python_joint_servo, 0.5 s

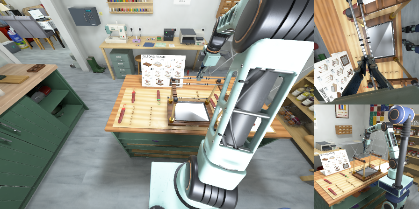R joints 12 23 -2 87 5 62 73, 575 -114 319, 16 2 -99, -99 -2 -16, 6. Torso joints 446. Base. Camera -3 138 718, 65 2 -76, 3 -100 0
arm.servo_j([0.208, 0.399, -0.036, 1.512, 0.081, 1.076, 1.273])
arm.gripper.move(0.006)
torso.move(0.446)
base.move(0.000, 0.000, 0.000)

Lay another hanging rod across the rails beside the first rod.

arm.servo_j([0.182, 0.339, -0.064, 1.613, 0.025, 1.190, 1.323])
arm.gripper.move(0.000)
